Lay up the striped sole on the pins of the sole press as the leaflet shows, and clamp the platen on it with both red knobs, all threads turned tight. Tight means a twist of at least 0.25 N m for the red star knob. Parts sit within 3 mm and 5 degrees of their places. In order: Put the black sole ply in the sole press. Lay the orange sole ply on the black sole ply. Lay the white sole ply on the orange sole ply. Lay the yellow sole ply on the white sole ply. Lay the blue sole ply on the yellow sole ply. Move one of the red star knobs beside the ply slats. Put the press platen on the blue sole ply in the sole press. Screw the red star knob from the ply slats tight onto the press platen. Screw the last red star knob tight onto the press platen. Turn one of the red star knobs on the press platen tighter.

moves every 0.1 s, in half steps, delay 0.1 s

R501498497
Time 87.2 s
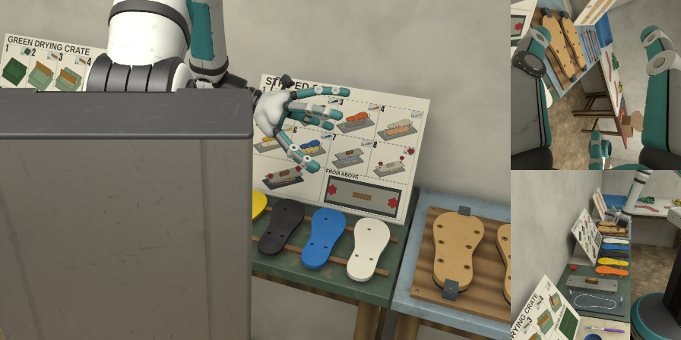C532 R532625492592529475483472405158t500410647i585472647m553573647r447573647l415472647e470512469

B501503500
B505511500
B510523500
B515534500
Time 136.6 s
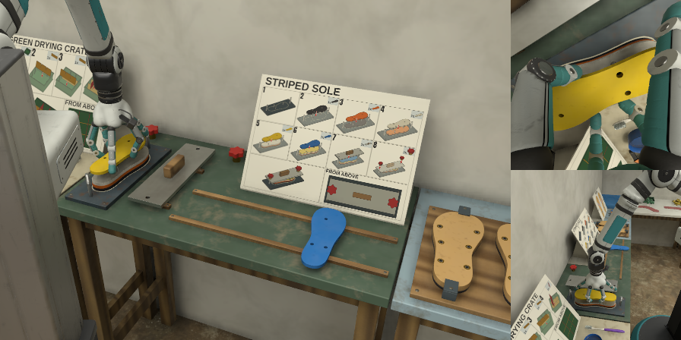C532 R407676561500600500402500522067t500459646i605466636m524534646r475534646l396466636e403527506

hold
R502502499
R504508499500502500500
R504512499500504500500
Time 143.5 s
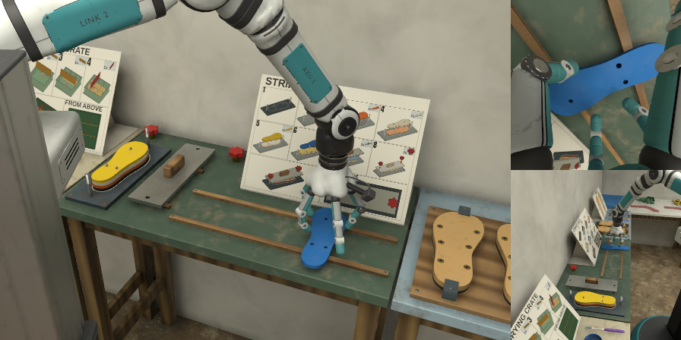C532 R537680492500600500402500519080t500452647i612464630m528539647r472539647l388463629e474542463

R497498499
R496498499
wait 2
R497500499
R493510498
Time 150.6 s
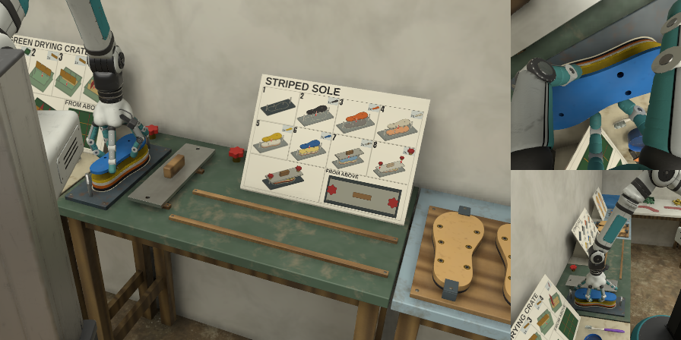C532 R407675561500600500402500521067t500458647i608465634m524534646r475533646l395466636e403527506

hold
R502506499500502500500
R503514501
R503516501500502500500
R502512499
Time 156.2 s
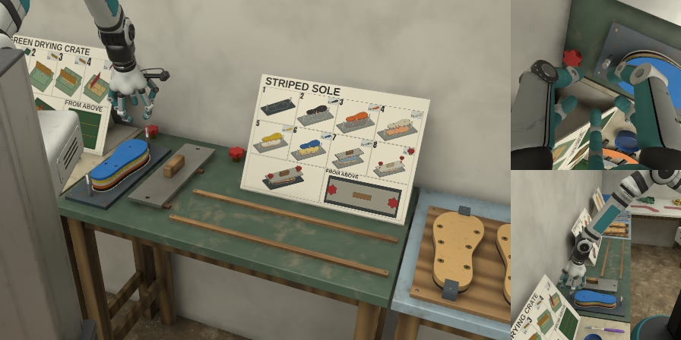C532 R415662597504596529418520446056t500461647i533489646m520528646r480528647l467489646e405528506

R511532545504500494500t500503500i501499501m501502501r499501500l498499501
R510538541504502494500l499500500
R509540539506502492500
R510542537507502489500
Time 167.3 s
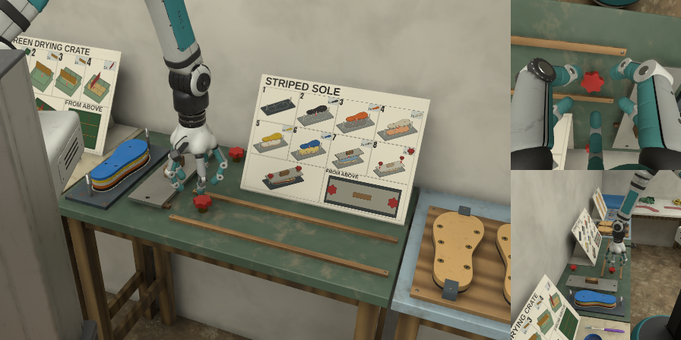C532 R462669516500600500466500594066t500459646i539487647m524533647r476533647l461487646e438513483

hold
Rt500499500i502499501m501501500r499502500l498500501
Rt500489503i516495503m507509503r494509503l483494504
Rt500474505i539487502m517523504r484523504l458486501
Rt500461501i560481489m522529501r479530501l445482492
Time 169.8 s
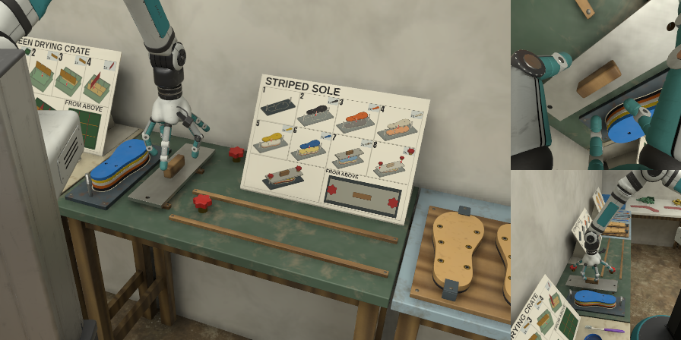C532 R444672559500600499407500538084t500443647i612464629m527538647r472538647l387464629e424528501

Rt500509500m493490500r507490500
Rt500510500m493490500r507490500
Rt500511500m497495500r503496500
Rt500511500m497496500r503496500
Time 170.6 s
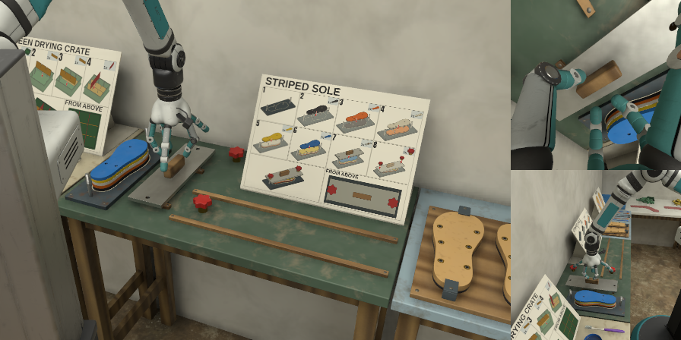C532 R444674559500600500407500537043t500469647i612464629m517523647r483523647l387464629e423529502

R499534496t500503500m499499500r501499500
R499532498t500504498i500500501m497496498r503496498l502500502
R499528498t500502500m500500499r501499500l501500500
R499516498t500502499m499498499r502498499l501500501
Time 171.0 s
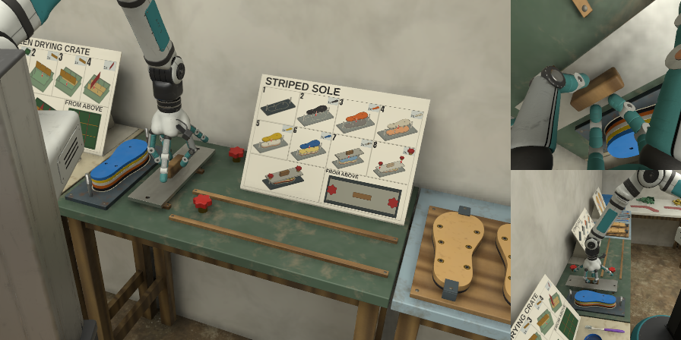C532 R443681558500600500407500537034t500474646i614463629m514520646r485520646l387463629e424534504

Rt500504499i496501503m498497499r502497499l503501502
Rt500500501i499500500m501501500r499501500l497499497
Rt500499501i501499499m501502501l497499497
Rm501501501r499501501
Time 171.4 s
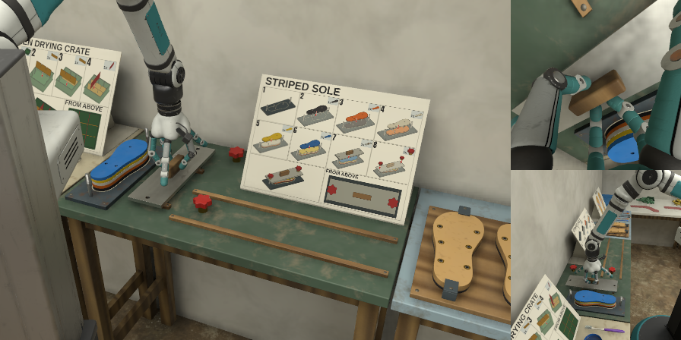C532 R443682558500600500407500537035t500474647i613463629m515520646r485520646l389464631e424535505

Rt500503500m498497501r502497501
Rt500507500m496494500r505494500l498499498
Rt500510500m494492500r506492500
Rt500505500m497495500r504495500
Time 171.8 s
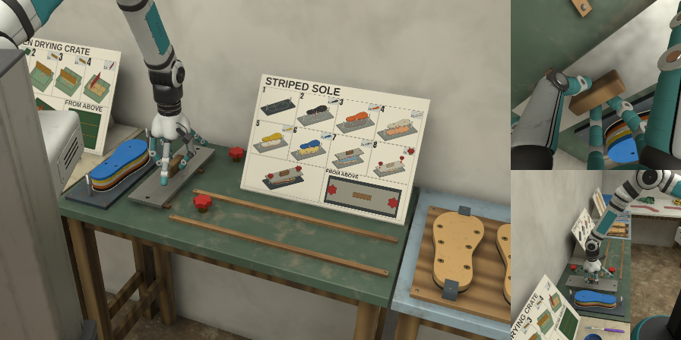C532 R443682558500600500407500537025t500480647i613463629m512517647r488517647l389464630e424535505

R501498497t500505500m500500499r500500499
Rt500507496i499501501m496493496r504493496
Rt500516490i496502503m491486491r509486491l503501502
Rt500520486i493502506m488481487r512481487l506502505
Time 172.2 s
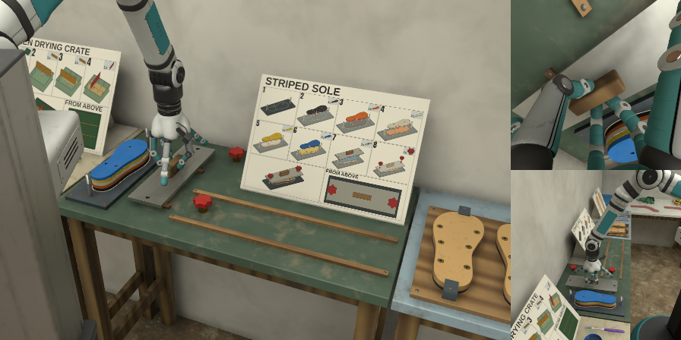C532 R443682558500600500407500537020t500483646i610464632m510516647r490516647l391464632e424535505

Rt500520487i494502505l508503507
Rt500521487i494502505m489481488r511481488l505502504
Rt500522485i494502505m489480487r510480487l503501502
Ri494502504m490480487l502501502
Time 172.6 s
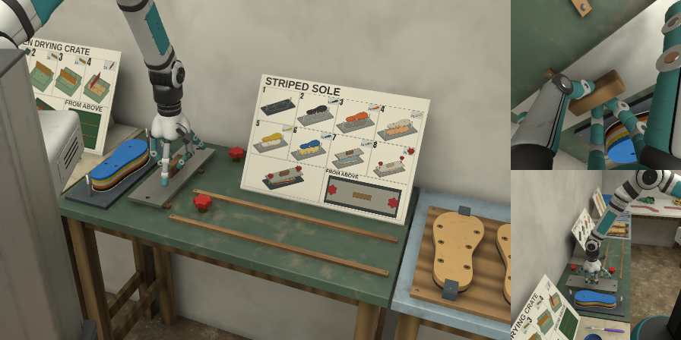C532 R443682558500600500407500537018t500483646i604466637m509515646r492515646l398467639e424535505

Ri494502504l504501502
R501482497i494502504m491481488
R501460497i493502504r509480488l501500501
R500438500
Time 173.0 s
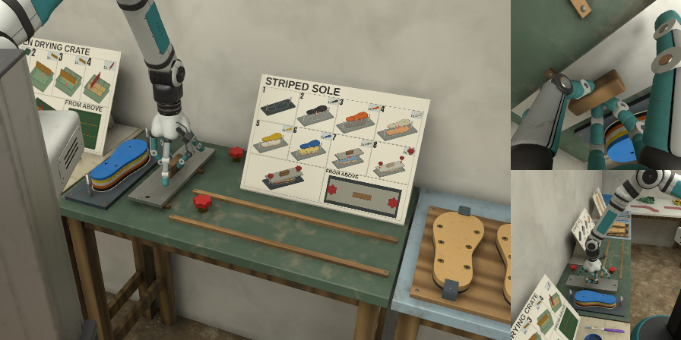C532 R444678558500600500407500537018t500483646i595469642m508515646r492515646l404469643e424532504

R499420498m492481488r508481488
R497416499t500522486i496501502m493481489r507481488
R494418500
R473438503i496501502m494481489
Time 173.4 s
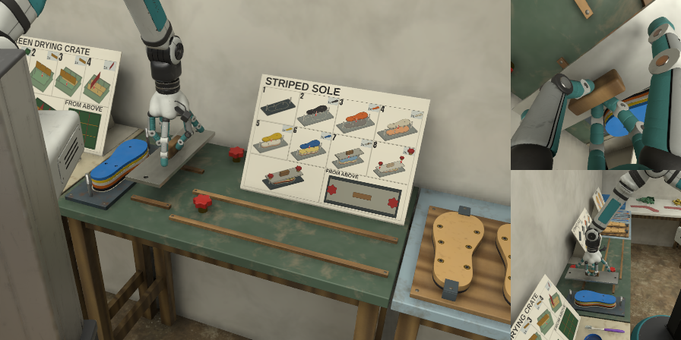C532 R442662558500600500407500537018t500483646i591470644m508515646r492515646l402468641e422521498

R448458503
R428480505t500522486r506481489
R420494506
R420500506
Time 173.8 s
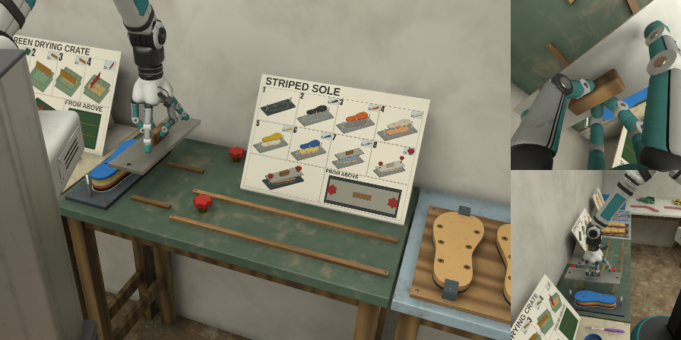C532 R429659560500600500407500537018t500483646i589471645m509514646r492514646l402468641e414517497

R420500506m495481489r505481489
R423500505t500521486r504481489
R429500503
R446498501m496481490
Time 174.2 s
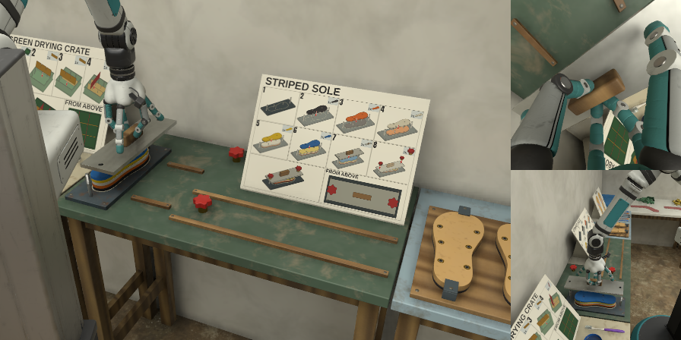C532 R413661561501600500407501537018t500482646i589471645m509514646r491514646l402468641e405517499

R463496502t500523485
R481496500
hold
hold
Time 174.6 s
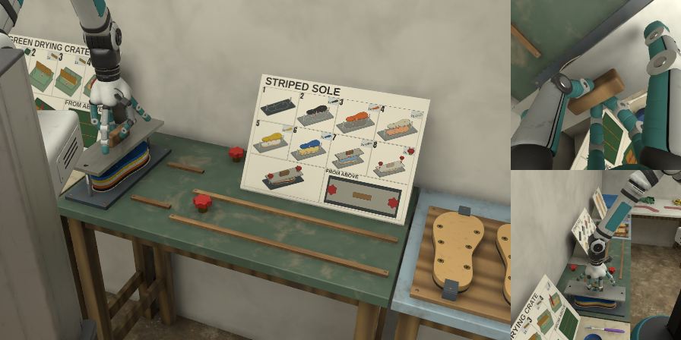C532 R407661561500600500407500537018t500482646i589471645m509514646r491514646l402468641e402517500

Rm497481490r503481490
R500496500
R500500500499500498500
R498502501499500496500
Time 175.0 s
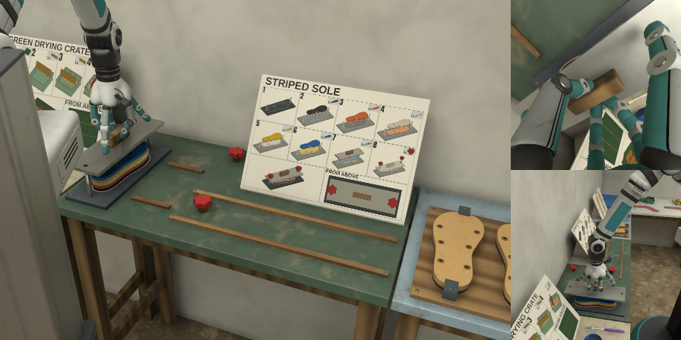C532 R407662562501600500407501537018t500482647i589471645m509514646r491514646l402468641e402518500

R498504501499500496500
R499504498m498481490r502481490
R501504497
R501504497
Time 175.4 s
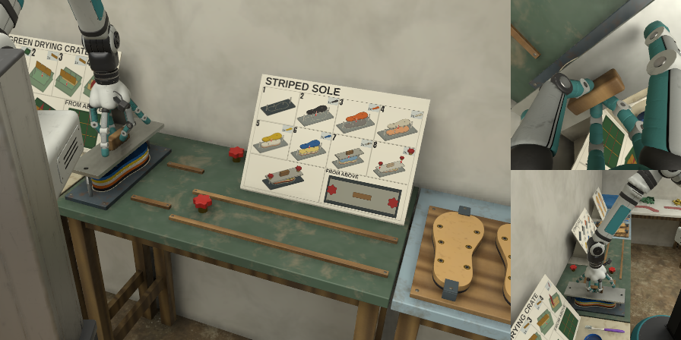C532 R407664562502600499407503537018t500482647i589471645m509514646r491513646l402468641e402520501

R501504497
R501504497m499481491
R502502499500500500500
R502504499
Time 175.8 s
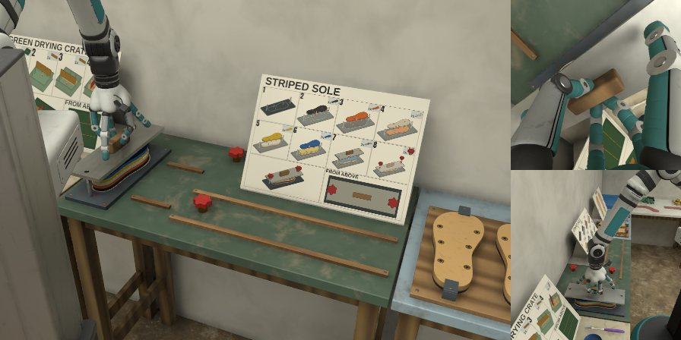C532 R407666562502600499407503537018t500482647i589471645m509513646r491513646l402468641e402521502

R501504497r501482491
R501504497
R501504497m500482491r500482491
R501504497
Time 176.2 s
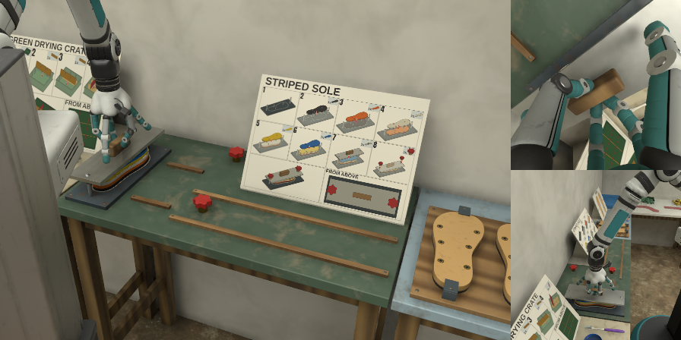C532 R407669562502600499407503537018t500482647i589471645m509513646r491514646l402468641e402523503

R501504497
R501504497
R501504497
hold
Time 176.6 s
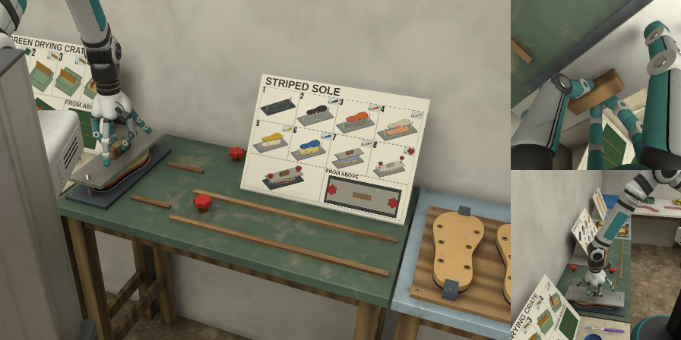C532 R407671562502600499407503537018t500482647i589471645m509513646r491513646l402468641e402524504

hold
Rm501482492r499482492
hold
R501498497t500522488m498484492r503485493
Rt500516491m501488495r499489495l500500499
Rt500494503i498501501m516507505r485508505l504501502
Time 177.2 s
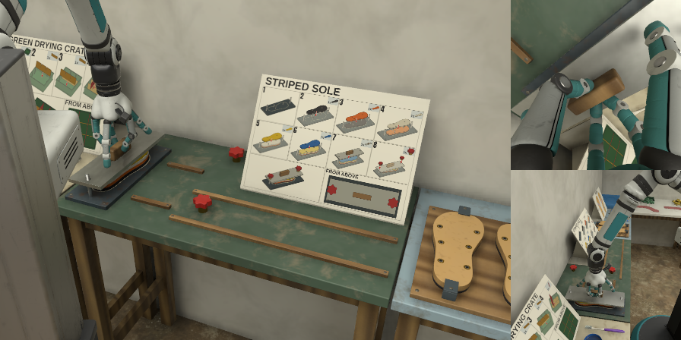C532 R407671562502600499407503537018t500482647i589471645m509514646r491514646l402468641e402525504

Rt500460507i497501501m530535507r472533506l504501502
Rt500436502m538552502r464549503l505502502
R501500497t500447499i498501501m529549496r470549497
Rt500468494m518531492r480533493
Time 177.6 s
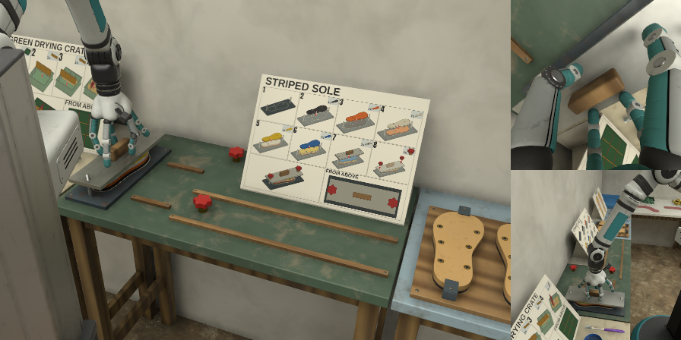C532 R407671562502600499407503537113t500434653i586472646m540551653r462549653l412471647e402525504

Rt500485495
Rt500491497
Rt500494498
R501496497t500501499i499501500m499499500r500499500l501500498
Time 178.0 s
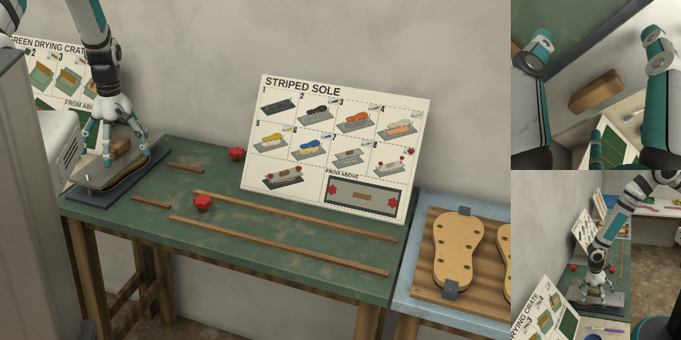C532 R407671562502600499407503537158t500410647i586472647m552572646r447572647l415472649e402525504

R504474494509500501500t500510500i495502500m497496500r503496500l504501498
R511446490520500504500t500512500i492502500m495493500r505494500l508502498
R528440476536500501500t500511500i491503500m494492500r506492500l508503498
R543448464551500494500t500507500i491503500m494492500r506492500l508503499
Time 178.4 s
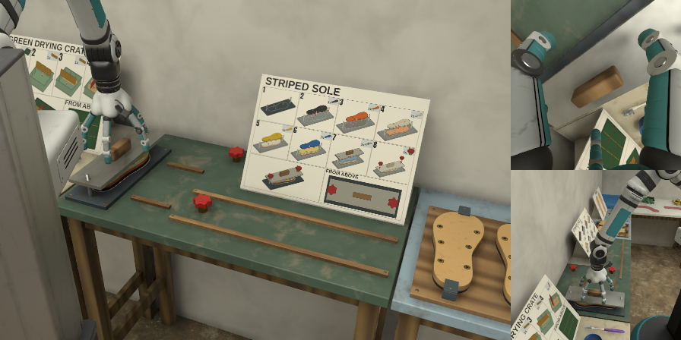C532 R408664561501600509407498537147t500421647i579474647m548566647r451567647l422474647e404514497

R547458457556500490500t500505500i490503500m494492500r506492500l509503500
R547468459555500488500t500504500i490503500m494491500r506491500l509503500
R552474459550500485500t500504500i490503500m493491500r506491500l510503500
R564474453539502483500t500506500i490503500m493491500r506491500l511503500
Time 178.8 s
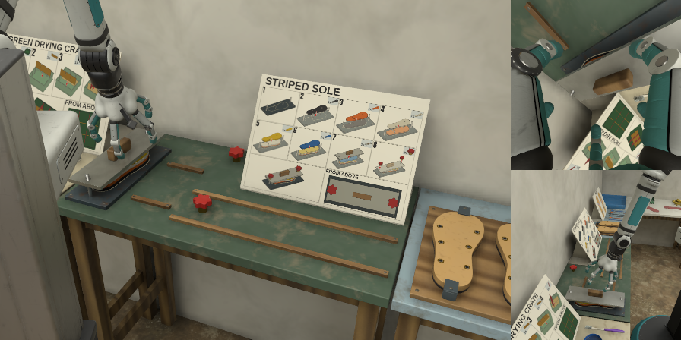C532 R419656553508588547407490535125t500428647i567478647m541556647r459557647l432478647e408505488

R569476447526504483500t500507500i490503500m493491500r507491500l511503500
R571484447511504484500t500507500i490503500m493491500r507491500l511504500
R571492447501504485500t500508500i490504500m493490500r507491500l511504500
R578506442497504484500t500508500i489504500m493490500r507491500l511504500
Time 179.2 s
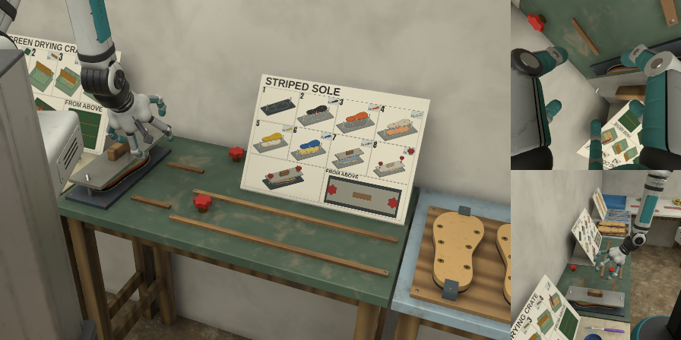C532 R433652543519578560406496535102t500436647i556482647m533545647r467546647l445482647e416503484

R583520438491504486500t500508500i489504500m493490500r507490500l511504500
R576534445482502491500t500508500i489503500m493490500r507490500l511504500
R563542456474502498500t500509500i489503500m494491500r507490500l511504500
R552546466467500507500t500510500i494502500m497496500r503495500l506502500
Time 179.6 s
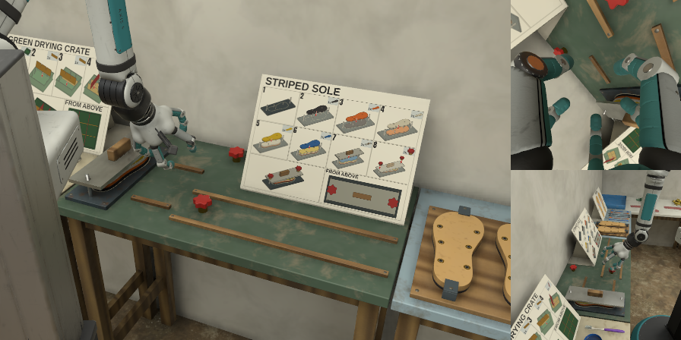C532 R450657531526582552407507536076t500446647i543486647m524534647r475535647l458487647e427506483

R543548471460500513500t500511500i494502500m498497500r503496500l506501500
R542546473456500519500t500511500i495502500l504501500
R540542474455500522500t500502499i496501499m498498499r502497499l503501499
R537536477457498523500t500508497i487504495m492490496r508489496l513504496
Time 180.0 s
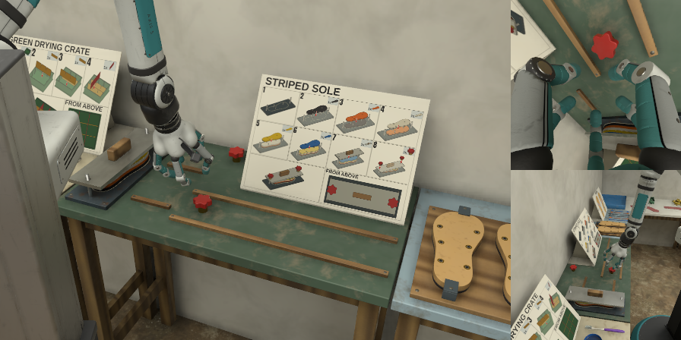C532 R459668524516595525406507534060t500459647i536488647m522530647r478530647l465489647e435512484

R530530482463498523500t500503500i499500500m500499500r500499500l501500500
R523520486474500517500t500503500i497501500m499498500r502498500l502501500
R513512489483498512500t500507498i492503497m496494497r505494497l507502497
R506506494t500501500i503499501m502503501r498503501l496499501
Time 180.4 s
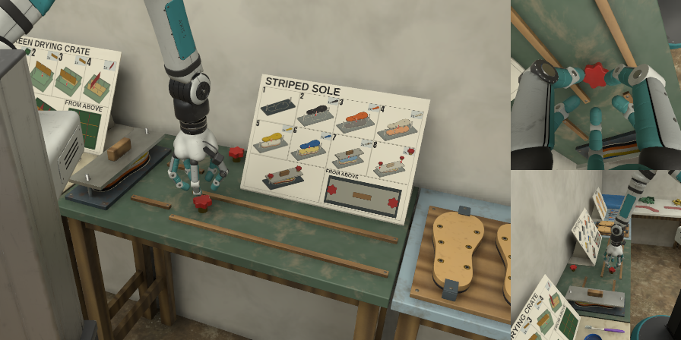C532 R465675520501600502405501532051t500463646i530490646m519526646r481526646l470490646e440519486

R501500497498500501500
hold
R497498499t500499501
hold
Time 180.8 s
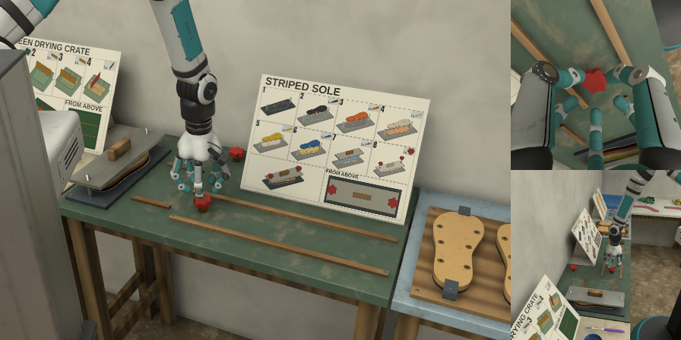C532 R465675520500600500405500531055t500464646i533489647m521528647r479528647l466489647e441519487

Ri501500500
R497500499
hold
R497498497
hold
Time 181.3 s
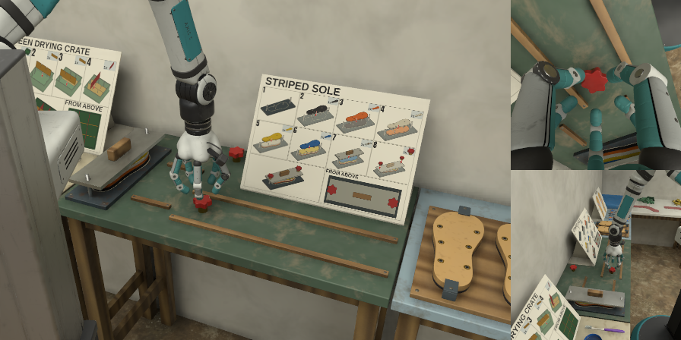C532 R465675520500600500405500531055t500464647i534489647m521529647r479529647l466489647e440519487

R499498498
hold
R500508500
R502522499
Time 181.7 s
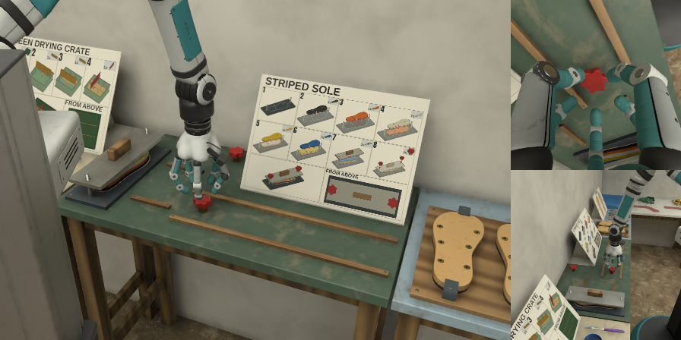C532 R465676520500600500405500531055t500464647i534489647m521529647r479529647l466489647e441520487

R502532499
R502534499
R500528500
R499524498
